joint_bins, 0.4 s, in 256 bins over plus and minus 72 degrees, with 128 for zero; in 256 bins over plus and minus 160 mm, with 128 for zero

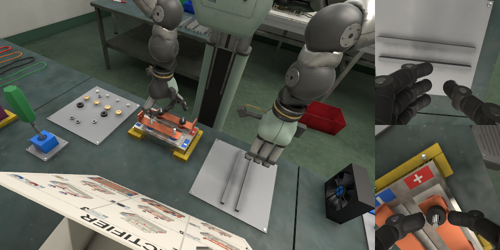R joints 101 16 -113 103 -68 6 21, 482 -43 61, 0 0 -100, -91 42 0, 25, tips 0 -23 128, 23 90 139, 0 19 131, -23 87 140. L joints 111 47 -118 104 -74 11 148, 525 282 119, 0 -1 -100, -100 -5 0, 13, tips 0 16 145, 23 -15 146, 0 -15 147, -23 -15 147. Torso joints 726. Base. Camera 903 200 517, -66 -23 -72, -44 89 12

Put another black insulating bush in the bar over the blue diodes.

132 129 131 130 125 132 129 49 128 128 128 128 132 125 128 128 128 128 135 124 128 128 128 128 128 128 128 29 128 128 128 128 128 128 128 128 128 128 128 128 128 128 128 128
